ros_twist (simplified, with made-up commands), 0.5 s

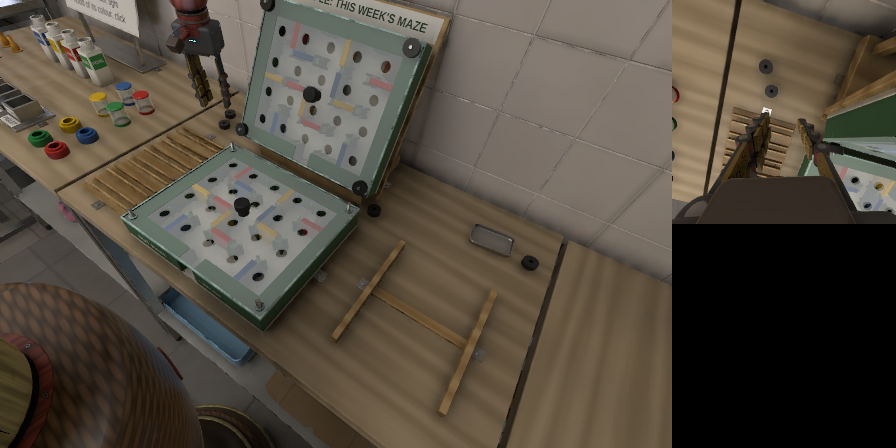R 629 456 989, 5 3 -100, 45 -89 0, 44. Base. Camera 220 -294 1453, 51 41 -76, 67 -74 5

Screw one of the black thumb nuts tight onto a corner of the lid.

twist: {linear: {x: 0.131, y: 0.127, z: -0.097}, angular: {x: 0.01, y: -0.03, z: 0.20}}
gripper: {position: 0.044}
cmd_vel: {linear: {x: 0.000, y: 0.000}, angular: {z: 0.000}}
